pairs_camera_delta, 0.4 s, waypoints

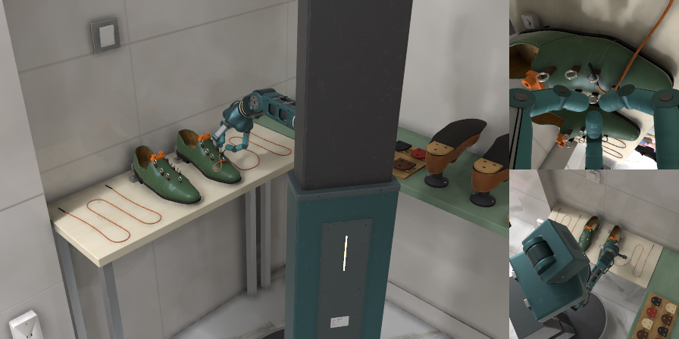R -100 -70 1834, -47 73 49, 26 65 -71, 14, tips 0 -15 136, 13 8 136, -13 8 137. Base. Camera 934, -1 -87 -49

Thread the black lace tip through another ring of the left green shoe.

position x=+13 y=+2 z=+35 rotation rx=-22.4 ry=+16.6 rz=+29.3 grip=+1 thumb thumb_x=+0 thumb_y=+0 thumb_z=+0 index index_x=+0 index_y=+1 index_z=+0 middle middle_x=+0 middle_y=+1 middle_z=+0 | base forward=+0 left=+0 turn_left=+0.0
